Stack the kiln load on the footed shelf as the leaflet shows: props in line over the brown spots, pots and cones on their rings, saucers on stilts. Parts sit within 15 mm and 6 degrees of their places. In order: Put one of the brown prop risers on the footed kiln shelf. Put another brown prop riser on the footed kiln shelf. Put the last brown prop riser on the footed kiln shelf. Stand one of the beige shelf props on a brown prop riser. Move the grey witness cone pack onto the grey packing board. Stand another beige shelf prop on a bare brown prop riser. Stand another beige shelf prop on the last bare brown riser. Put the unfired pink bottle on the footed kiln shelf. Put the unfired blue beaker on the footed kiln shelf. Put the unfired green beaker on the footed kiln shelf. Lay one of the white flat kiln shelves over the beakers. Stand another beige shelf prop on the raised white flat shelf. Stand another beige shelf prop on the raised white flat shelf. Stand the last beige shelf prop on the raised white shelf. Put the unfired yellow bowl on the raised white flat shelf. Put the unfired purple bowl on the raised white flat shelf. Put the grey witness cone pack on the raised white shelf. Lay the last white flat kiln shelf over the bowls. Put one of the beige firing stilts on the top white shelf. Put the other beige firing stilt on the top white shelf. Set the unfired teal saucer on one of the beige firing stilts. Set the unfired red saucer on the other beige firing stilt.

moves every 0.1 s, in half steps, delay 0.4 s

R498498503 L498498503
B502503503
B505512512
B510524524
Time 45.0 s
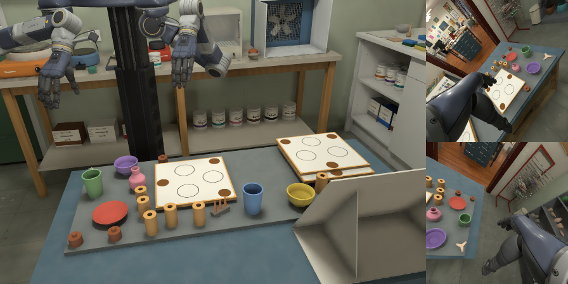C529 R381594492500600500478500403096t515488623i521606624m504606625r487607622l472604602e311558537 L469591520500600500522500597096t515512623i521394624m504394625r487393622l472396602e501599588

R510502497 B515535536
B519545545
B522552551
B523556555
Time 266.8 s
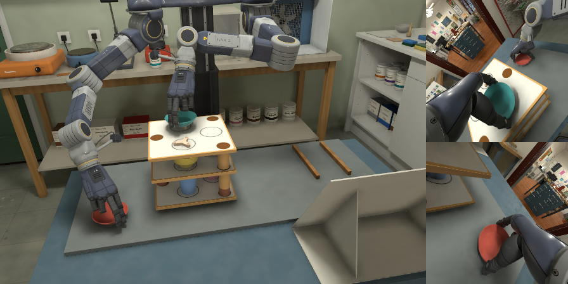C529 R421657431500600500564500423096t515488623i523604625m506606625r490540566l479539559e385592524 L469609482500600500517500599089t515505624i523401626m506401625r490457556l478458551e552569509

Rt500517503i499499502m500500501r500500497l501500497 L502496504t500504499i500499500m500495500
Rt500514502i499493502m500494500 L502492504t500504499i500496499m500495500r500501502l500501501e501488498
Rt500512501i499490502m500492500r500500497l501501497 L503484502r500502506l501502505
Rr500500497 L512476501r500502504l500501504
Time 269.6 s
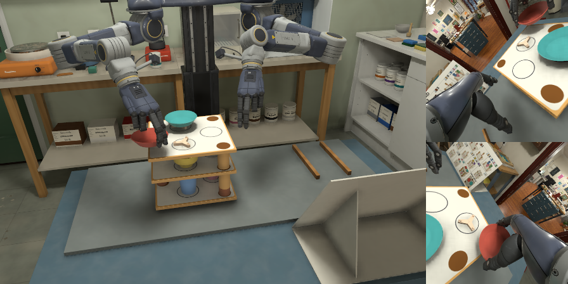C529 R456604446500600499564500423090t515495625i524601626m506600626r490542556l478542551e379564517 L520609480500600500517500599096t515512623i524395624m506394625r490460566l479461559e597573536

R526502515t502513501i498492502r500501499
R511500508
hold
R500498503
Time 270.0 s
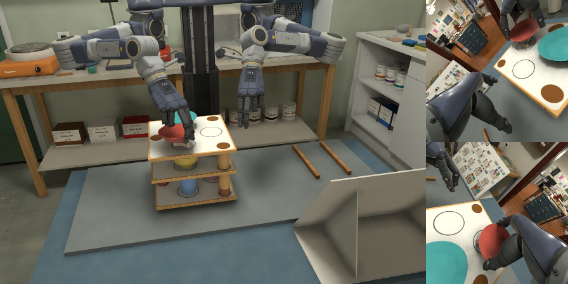C529 R472605452500600500564500423090t515495625i524601626m506600626r490542556l478542551e386563510 L520609480500600500517500599096t515512623i524395624m506394625r490460566l479461559e597573536

hold
Rt499513502
hold
R499500502
R499502502
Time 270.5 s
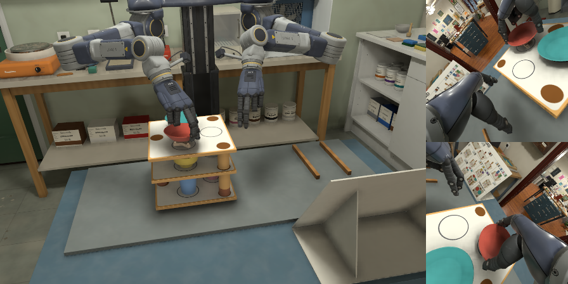C529 R475606454500600500564500423090t516495624i523601626m506600626r490543556l478542551e387563508 L520609481500600500517500599096t515512623i524395624m506394625r490460566l479461559e597573536

R499508502
R499512502
R499512502502500501500
R499508502
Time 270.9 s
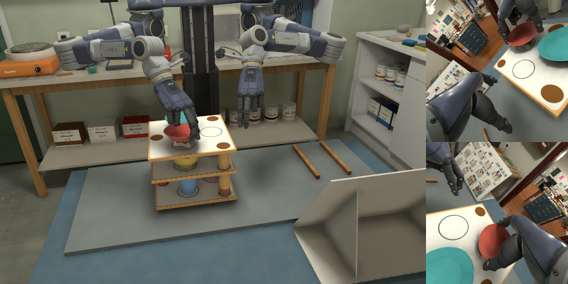C529 R475606454500600500564500423090t515495624i523601626m506600626r490543556l478542551e387563508 L520609480500600500517500599096t515512623i524395624m506394625r490460566l479461559e597573536

R500506503
hold
R500500503
hold
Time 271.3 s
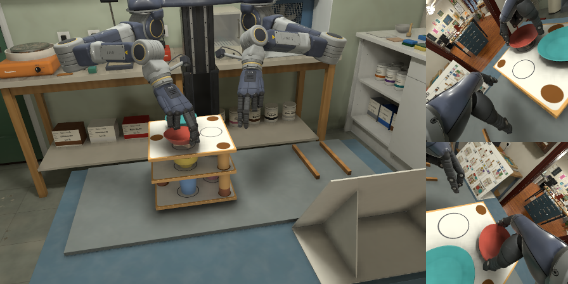C529 R474608453499600500564501423090t515495624i523601626m506600626r490543556l478542551e387565508 L520609480500600500517500599096t515512623i524395624m506394625r490460566l479461559e597573536

hold
Rt501507501i499496501m501498500 L508496506
R500498503t500501500i500499500m500500501 L516490512
Rt500499500i500501500m500502500 L526484519
Rt500497500i500502499m500503500 L534482525
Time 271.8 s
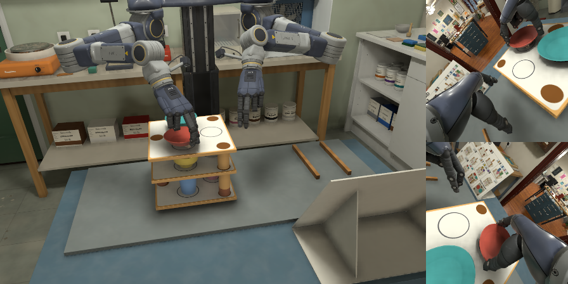C529 R474609453499600501564501423090t515495624i523601626m506600626r490543556l478542551e387565508 L520609481500600500517500599096t515512623i524395624m506394625r490460566l479461559e597573536

Rt500497500m500504500 L538480526
R500496503t500497500i500501500 L536480525
R500492503t500497499i500501500m500502500r500498502l500499502 L528484519
R499484502i500501500m500501499r500499503 L519490514
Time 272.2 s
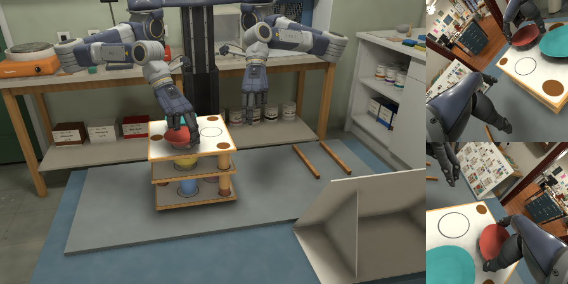C529 R474609453499600501564501423094t515493624i524603625m506602626r490543556l478542551e388565508 L524607483500600500517500599096t515512623i524395624m506394625r490460566l479461559e599573539

R491474506498504499500m500501499r500498507l501498505e492482504 L510494507
R479466512498506499500i500501500l500499503
R462462521500510500500
R446460529502516501500i500501500r500500502l501498503
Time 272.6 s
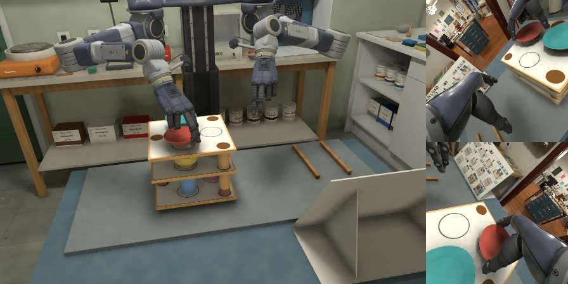C529 R474608454499600500564501423096t515489623i524604625m506605626r490542557l478542552e388565508 L531603488500600499517501599096t515512623i524395624m506394625r490460566l479461559e604572547

R428460539500522500500r500500502
R418466546500526500500r500500502l501499503e445482567
R412472547500526500500r500500502e451482576 Le501492498
R415476547503526500500e453488577
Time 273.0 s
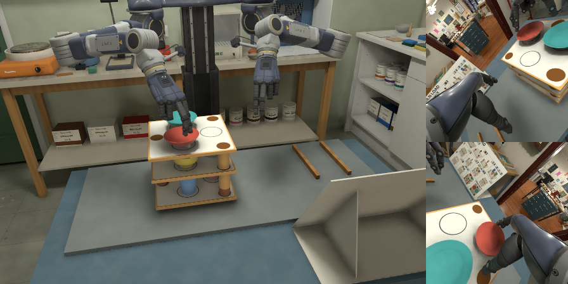C529 R468600456500600500559500420096t515488623i524604625m506606625r490540563l478540555e384561511 L532603488500600500517500599096t515512623i524395624m506394625r490460566l479461559e605572548

R426478539502524501500l500500501 L500500503
R442484531502518501500
R460488523500512500500
R476492515500508500500
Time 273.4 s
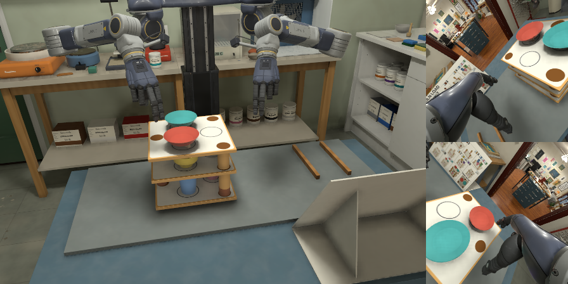C529 R450593466500600500543500410096t515488623i524605624m506606625r490540565l479539559e372557526 L532603488500600500517500599096t515512623i524395624m506394625r490460566l479461559e605572548

R488496509
hold
hold
hold
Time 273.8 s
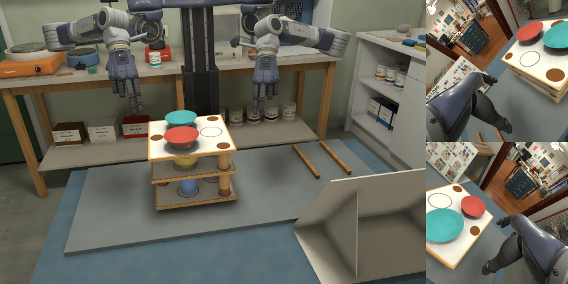C529 R439590471500600500531500405096t515488623i524605624m506606625r490540566l479539559e366556539 L532603488500600500517500599096t515512623i524395624m506394625r490460566l479461559e605571548

hold
hold
hold
hold
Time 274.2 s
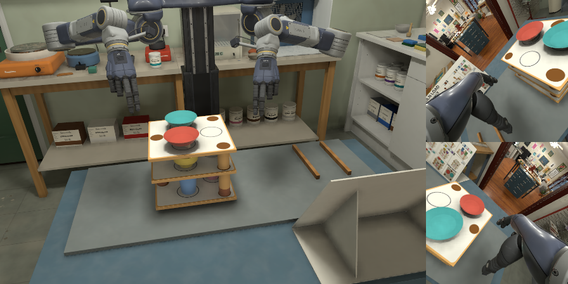C529 R438590472500600500530500405096t515488623i524605624m506606625r490540566l479539559e366556540 L532603488500600500517500599096t515512623i524395624m506394625r490460566l479461559e605571548

hold
hold
hold
hold
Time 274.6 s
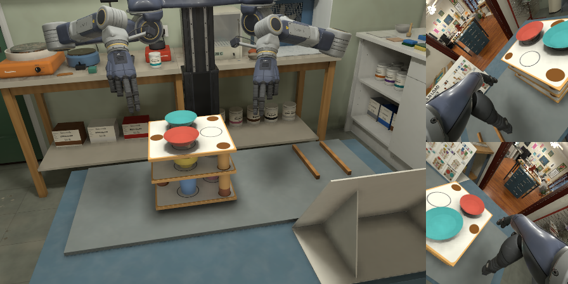C529 R438590472500600500530500405096t515488623i524605624m506606625r490540566l479539559e366556540 L532603488500600500517500599096t515512623i524395624m506394625r490460566l479461559e605572548

done
